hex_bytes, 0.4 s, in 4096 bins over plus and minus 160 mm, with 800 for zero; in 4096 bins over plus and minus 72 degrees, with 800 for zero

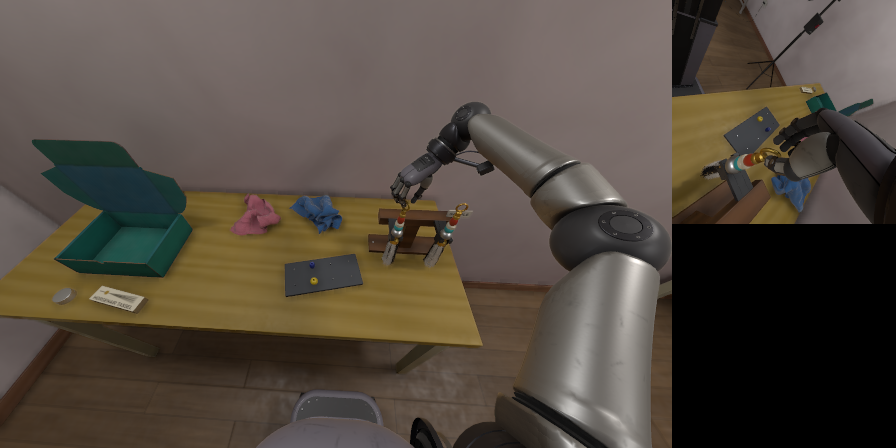R 178 381 402, 0 100 0, -95 0 -31, 16, tips 12 25 104, 18 54 105, 3 54 105, -10 55 102. Base. Camera 694, 0 76 65, 100 0 0

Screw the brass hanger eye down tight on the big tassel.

7F9803830800800812EBF8058458007FF7C98018007A6801800791802800800800
